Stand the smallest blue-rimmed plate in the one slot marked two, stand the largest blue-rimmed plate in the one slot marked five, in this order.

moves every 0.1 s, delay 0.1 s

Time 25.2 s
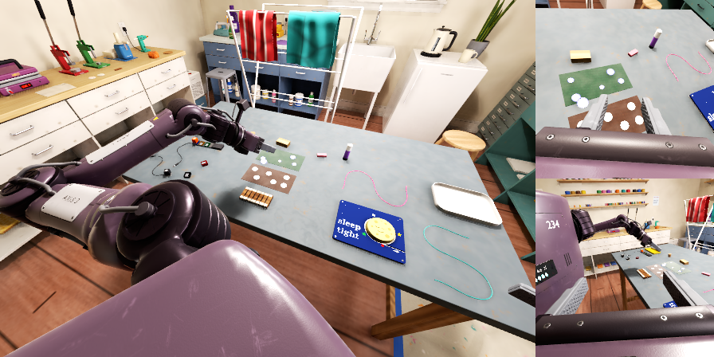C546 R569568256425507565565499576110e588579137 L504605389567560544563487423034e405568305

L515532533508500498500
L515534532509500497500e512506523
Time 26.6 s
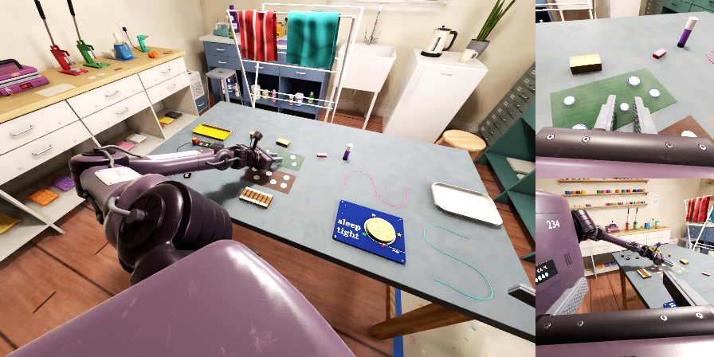C546 R568569256425507565565499576110e588579137 L513633409570546554561500421025e415572322

hold
L500498498
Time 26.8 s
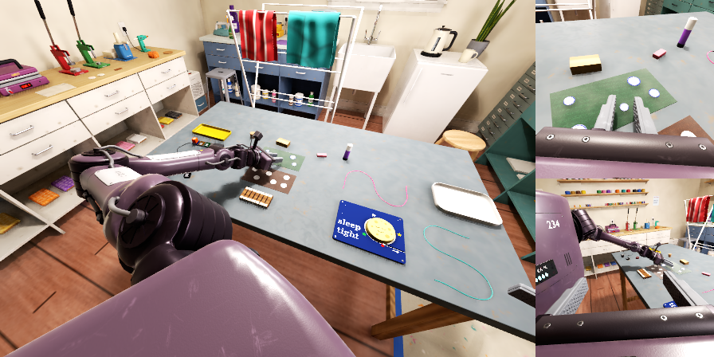C546 R568569256425507565565499576110e588579137 L514633409570546554561500421025e415572322

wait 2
L500499499
L501501500
L502502501
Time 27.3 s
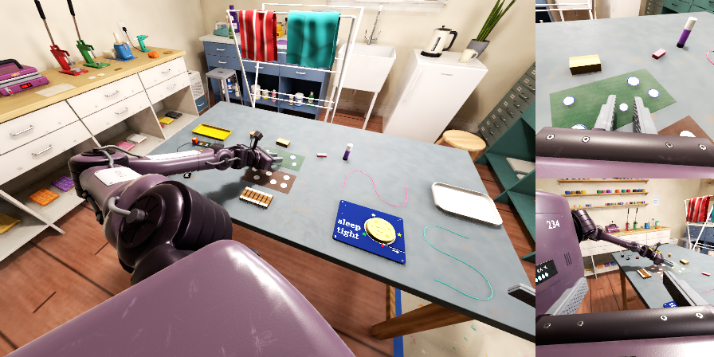C546 R568569256425507565565499576110e588579137 L514632409570546554561500421025e414571322

L502503501
L502503501
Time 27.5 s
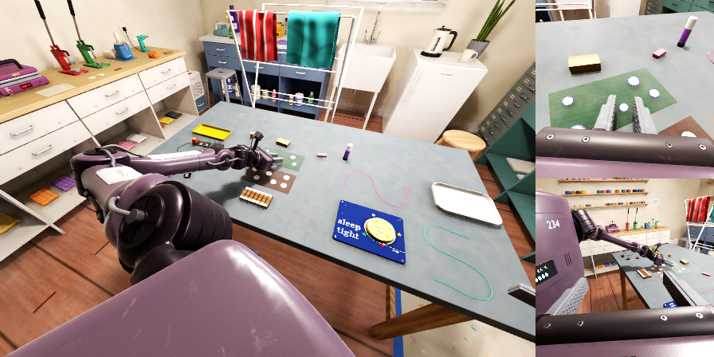C546 R568569256425507565565499576110e588579137 L514633410570546554561500421025e415571323

L502504501
L502503500
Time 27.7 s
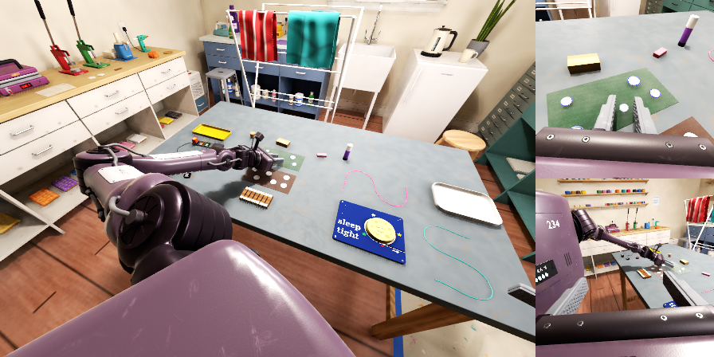C546 R568569256425507565565499576110e588579137 L515635410570546554561500421025e416571324

L502502499
L501501500
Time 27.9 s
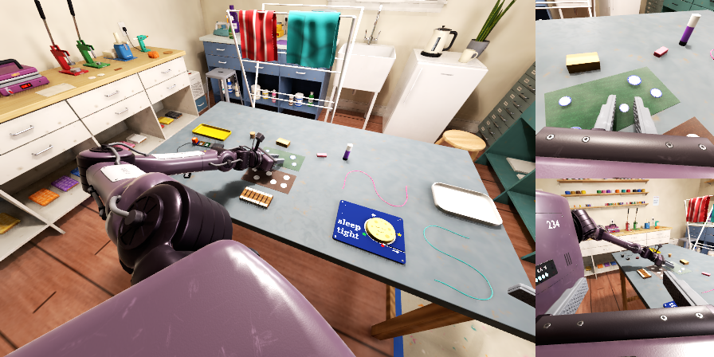C546 R568568256425507565565499576110e588579137 L515636410570546554561500421025e417571325

L501501500
L500501500
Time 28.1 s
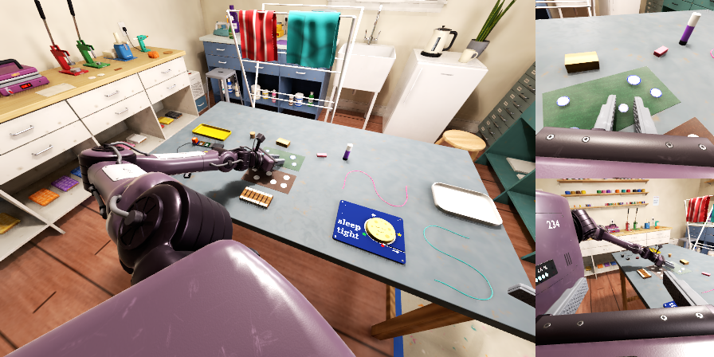C546 R568568256425507565565499576110e588579137 L516636410570546554561500421025e417571325

L500501500
L501502500
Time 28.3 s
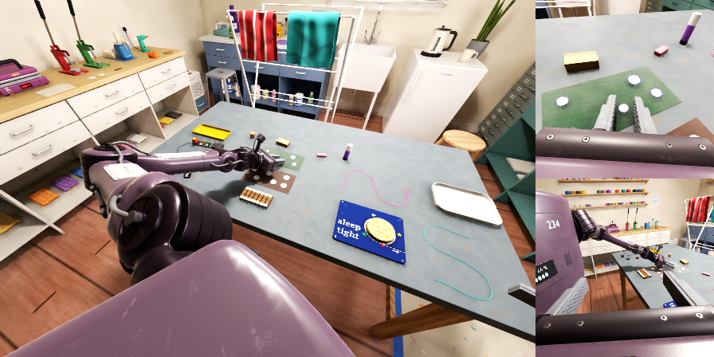C546 R568569256425507565565499576110e588579137 L516636411570545554561500421025e417571326

L500499499
hold
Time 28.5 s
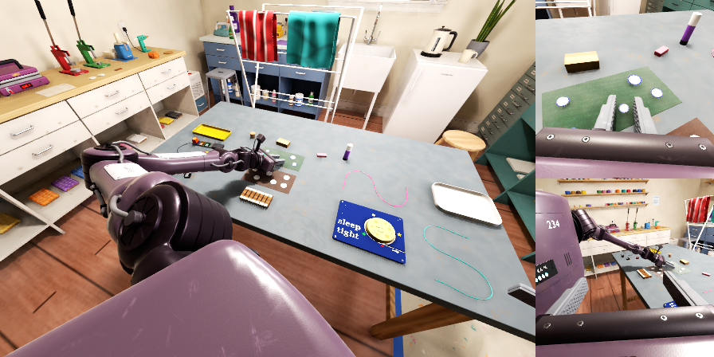C546 R568569256425507565565499576110e588579138 L516636411570545555561500421025e418571326

hold
hold
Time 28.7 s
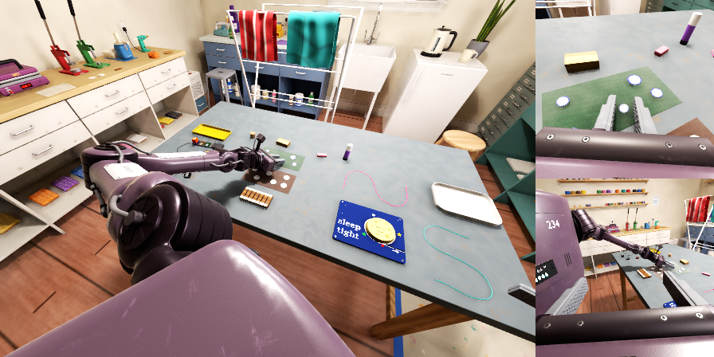C546 R568569256425507565565499576110e588579137 L516636411570546555561500421025e417571325

hold
hold
L499499499500500500497
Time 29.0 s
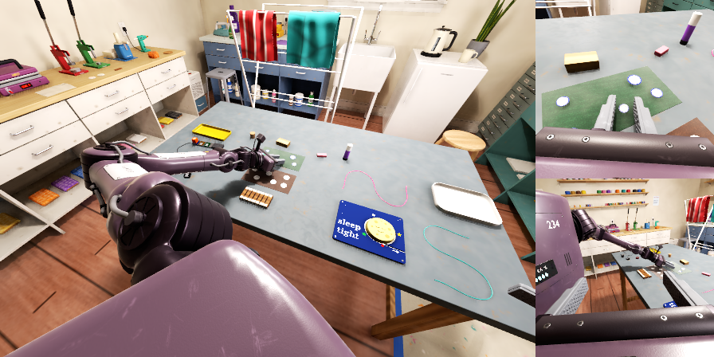C546 R568569256425507565565499576110e588579137 L516636411570546554561500421025e417571326

L499499499500500500496
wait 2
L500499498500500500497
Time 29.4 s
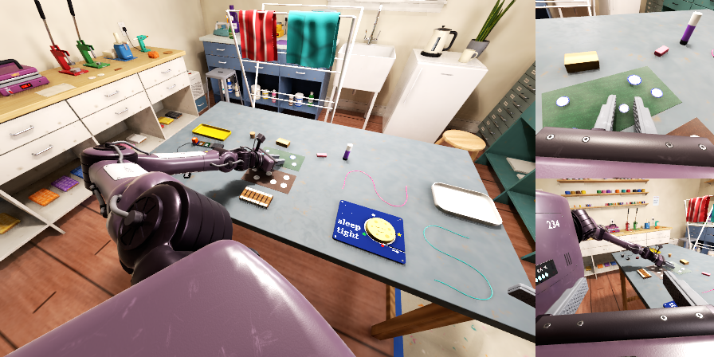C546 R568569256425507565565499576110e588579137 L516636411570546554561500421021e417571325

hold
L500499498500500500497
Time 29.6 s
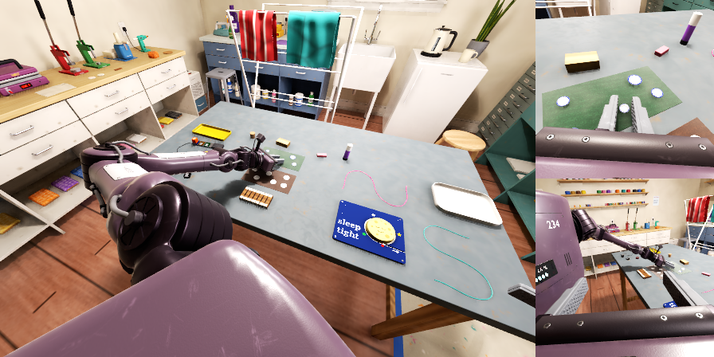C546 R568568256425507565565499576110e588579137 L516636411570546555561500421019e417571325

hold
L500499499500500500497
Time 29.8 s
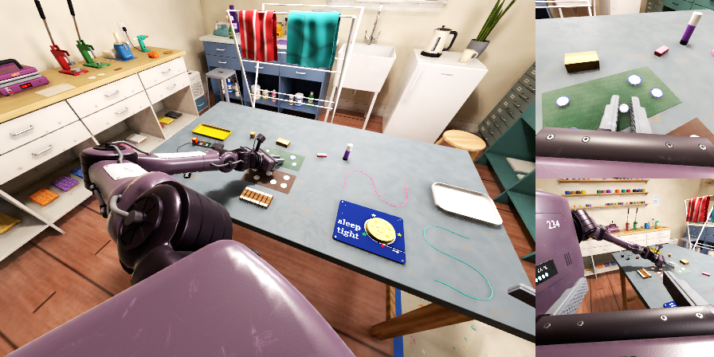C546 R568569256425507565565499576110e588579137 L516636411570546555561500421016e417571325

hold
hold
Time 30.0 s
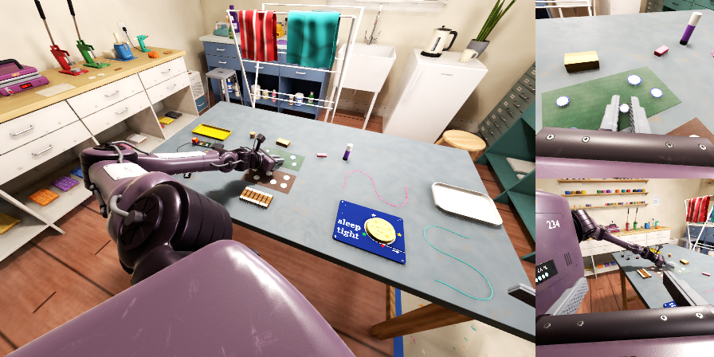C546 R568569256425507565565499576110e588579137 L516636411570546555561500421015e417571325

hold
L499492497500503505500
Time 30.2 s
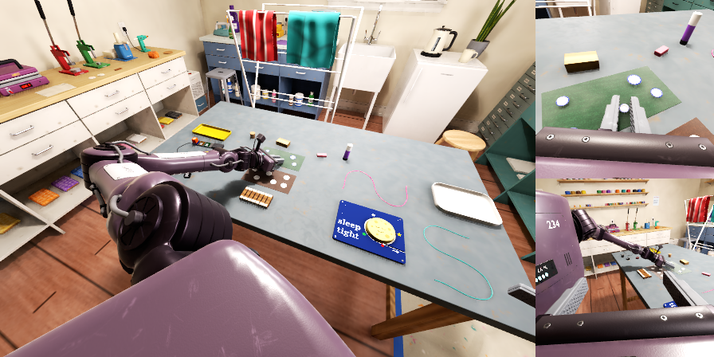C546 R568569256425507565565499576110e588579137 L516636411570546555561500421015e417571326

L497484494499507510500
L496482490498510512500
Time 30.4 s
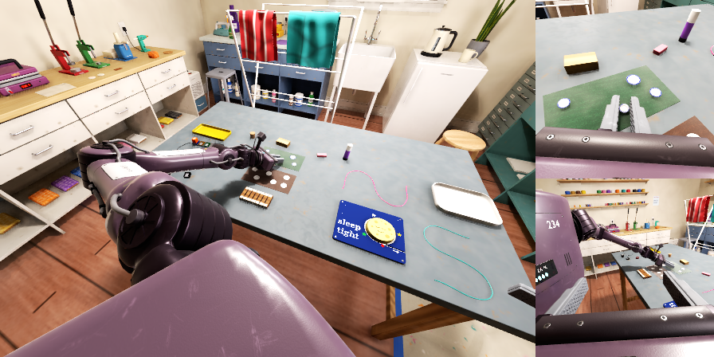C546 R568569256425507565565499576110e588579137 L516634410570549552559503419015e417570325

L494484487498511514500
L492486484498511515500
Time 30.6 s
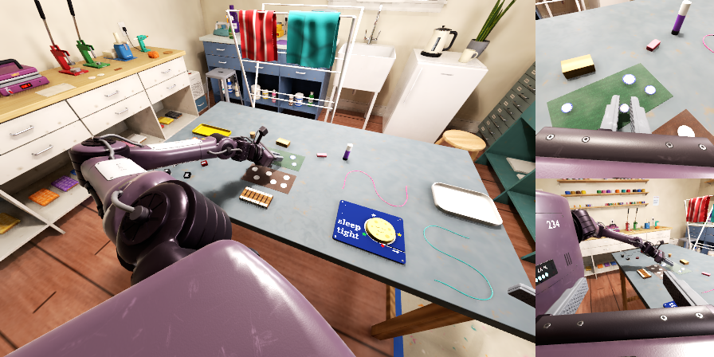C546 R568568256425507565565499576110e588579137 L514630407567559544550508414015e416566325

L491488480498511515500
L489490478498511514500e499494500
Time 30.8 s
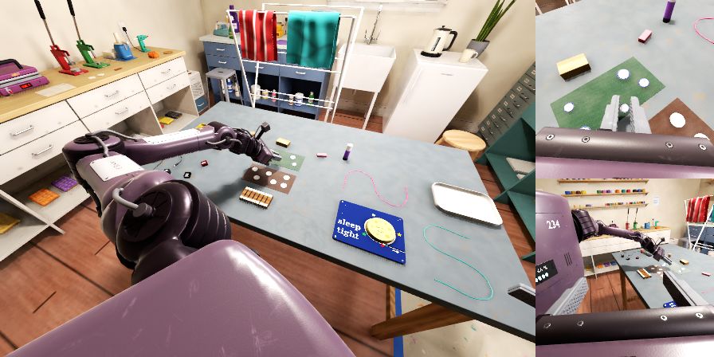C546 R568569256425507565565499576110e588579137 L512628404565565540543511411015e415565325

L487491476498511514500e498497498
L485492474498511515500
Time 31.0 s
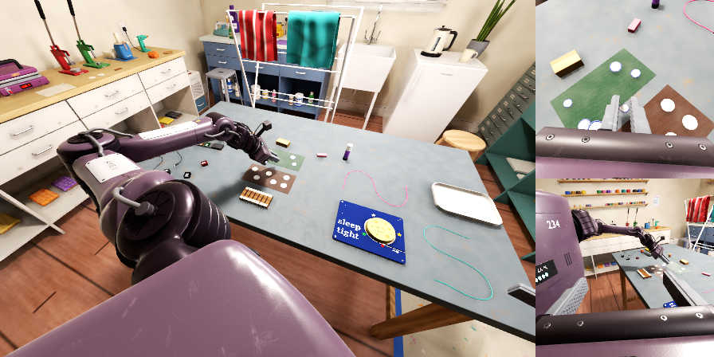C546 R568569256425507565565499576110e588579137 L510626399560572533535514407015e415563324

L485494473498511515500
L485496472498511515500
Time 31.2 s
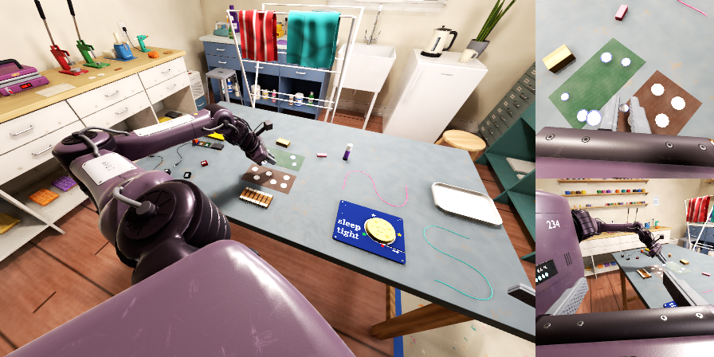C546 R568569256425507565565499576110e588579137 L506624392553581526522517404015e414562324

L484497471498511515500
L483498470497511515500e502498503
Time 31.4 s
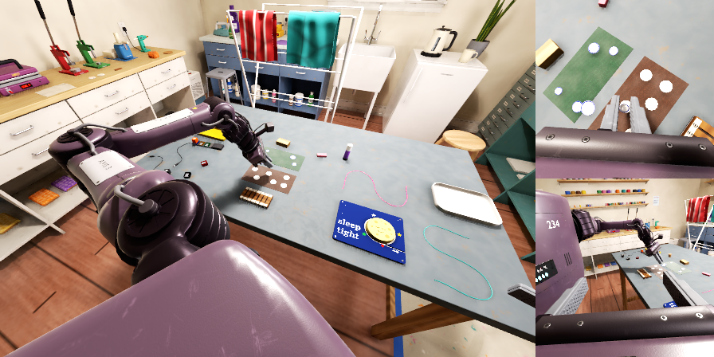C546 R568569256425507565565499576110e588579137 L502624386545587521513517402015e414560324

L483499470497511515500e502497503
L484500472498511514500e502491504
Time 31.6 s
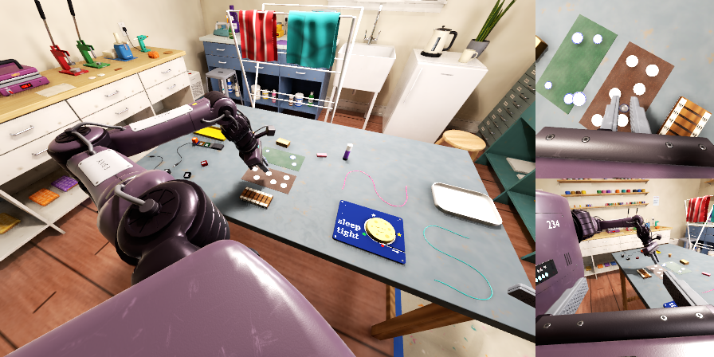C546 R568569256425507565565499576110e588579137 L498624380537592516502516401015e414560324

L485502473498511514500e504486507
L485503474498510515500e506485510
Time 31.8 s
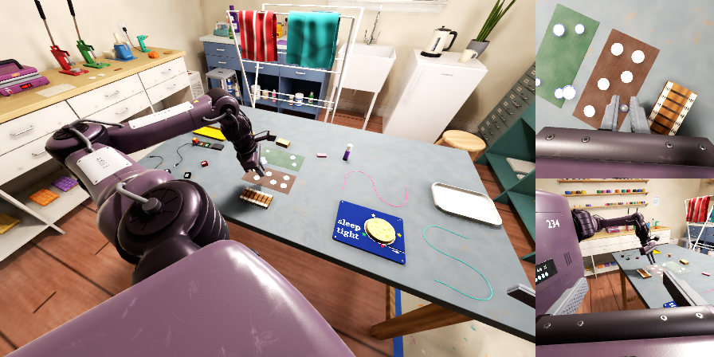C546 R568569256425507565565499576110e588579137 L495624374528595512493515401015e415557325

Re500499500 L486503475498510515500e509483511
L487505477497511515500e511484513
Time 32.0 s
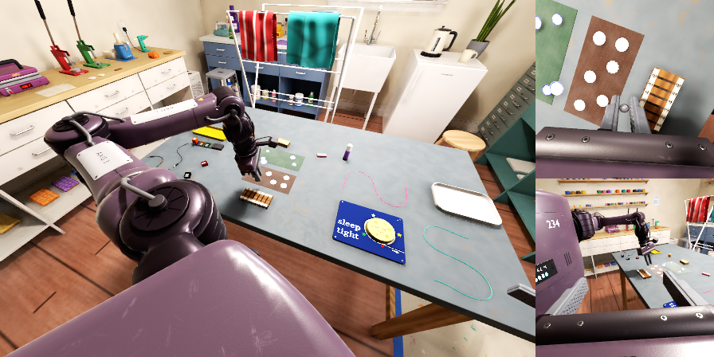C546 R568569256425507565565499576110e588579137 L492625369518598509484512402015e416553327

L488506480498511515500e515486515
L491506484498510513500e515487515
